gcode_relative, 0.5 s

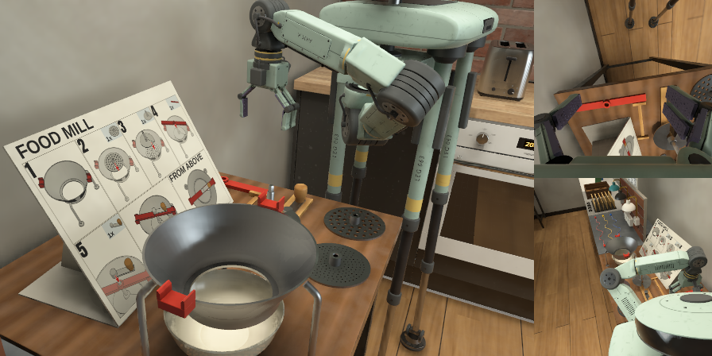R 456 -166 150, 0 0 -100, 0 100 0, 120. Base. Camera 1305 418 497, -75 -50 -44, -58 82 4

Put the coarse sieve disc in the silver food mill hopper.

G91 G1 X0.0 Y0.0 Z0.0 A0.0 B0.0 C0.0 S120.0
M100 (base) 23.5 86.7 -3.1
